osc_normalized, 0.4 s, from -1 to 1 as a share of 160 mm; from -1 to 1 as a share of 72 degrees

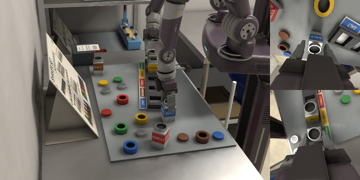R 372 -180 83, -4 64 -77, 100 6 0, 47. L 299 279 81, -13 -3 -99, 28 -96 -1, 66. Base. Camera 377 1403 796, 4 -86 -51, -100 -6 2

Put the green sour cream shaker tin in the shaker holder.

[0.000, 0.000, 0.000, 0.000, 0.000, 0.000, 0.20, -0.002, 0.001, -0.038, -0.006, 0.005, 0.007, -0.41, 0.000, 0.000, 0.000]
